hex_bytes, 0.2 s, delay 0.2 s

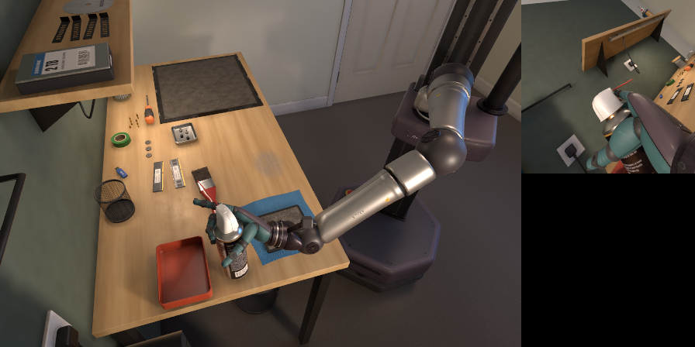R -107 597 367, -79 -8 -61, -55 -37 75, 90, tips 18 -14 122, 25 132 109, 5 50 112, -11 42 110, -27 45 105. Camera 1520, 0 73 68, 100 0 0

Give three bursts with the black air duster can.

93166E7327DC8038C44017FF7E97F380080080080080080080080080080A7F37FD
